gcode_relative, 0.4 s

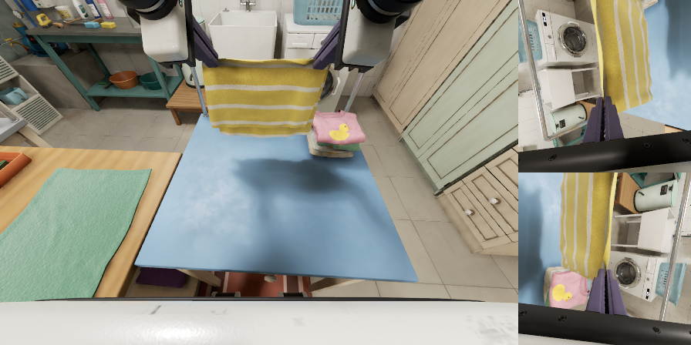R 544 -126 1090, 74 6 -67, 67 -7 74, 3. L 554 101 1090, 73 -13 -67, -67 -1 -74, 3. Base. Head 0 52. Camera 145 0 1228, 61 0 -79, 0 -100 0

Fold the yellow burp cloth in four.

T1 G91 G1 X-1.5 Y-2.9 Z-31.6 A-0.1 B1.9 C0.0 S0.0
T2 G91 G1 X-1.2 Y-3.6 Z-32.0 A0.0 B1.6 C0.1 S0.0
